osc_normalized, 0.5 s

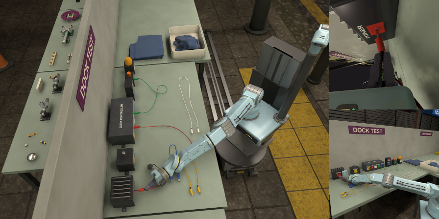R 956 67 43, 99 4 -12, -12 0 -99, 5. Base. Camera 1163 558 1297, -37 -52 -77, -78 62 -5

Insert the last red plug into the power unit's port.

[0.050, -0.050, 0.000, 0.000, 0.000, 0.000, 1.00, 0.000, 0.000, 0.000]
